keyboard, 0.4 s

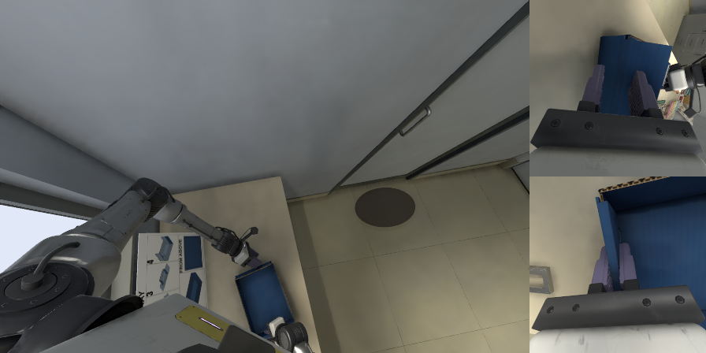R 22 963 -294, -43 88 -19, -37 2 93, 9. L -40 912 -25, 68 62 -40, 26 -71 -65, 34. Base. Head 23 69. Camera 997, 0 93 36, 100 0 0

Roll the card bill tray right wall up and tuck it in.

R> x9 L> d13 f10 s31 i1 z9
